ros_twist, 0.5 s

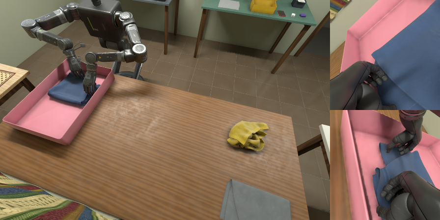R 447 -5 29, -7 -8 -99, 69 72 -11, 18, tips 15 30 125, 21 64 125, 4 64 126, -12 64 122, -27 66 110. L 557 146 28, 0 0 -100, -100 -1 0, 52, tips 15 -13 124, 22 -80 125, 4 -80 125, -12 -81 121, -28 -83 109. Base. Camera 1121 851 870, -55 -16 -82, -31 95 2

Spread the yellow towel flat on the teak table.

right_twist: {linear: {x: 0.015, y: -0.004, z: 0.129}, angular: {x: -0.01, y: 0.01, z: -0.11}}
right_gripper: {position: 0.046}
right_thumb: {thumb_x: 0.000, thumb_y: -0.015, thumb_z: 0.000}
right_index: {index_x: 0.000, index_y: 0.011, index_z: 0.000}
right_middle: {middle_x: 0.000, middle_y: 0.011, middle_z: 0.000}
right_ring: {ring_x: 0.000, ring_y: 0.018, ring_z: 0.000}
right_little: {little_x: 0.000, little_y: 0.015, little_z: 0.000}
left_twist: {linear: {x: -0.004, y: 0.001, z: 0.130}, angular: {x: 0.01, y: 0.06, z: -0.09}}
left_gripper: {position: 0.052}
left_thumb: {thumb_x: 0.000, thumb_y: 0.000, thumb_z: 0.002}
left_index: {index_x: -0.002, index_y: 0.000, index_z: -0.001}
left_middle: {middle_x: 0.000, middle_y: 0.000, middle_z: 0.000}
left_ring: {ring_x: 0.000, ring_y: 0.000, ring_z: 0.000}
left_little: {little_x: 0.000, little_y: 0.000, little_z: 0.000}
cmd_vel: {linear: {x: 0.000, y: 0.000}, angular: {z: 0.000}}
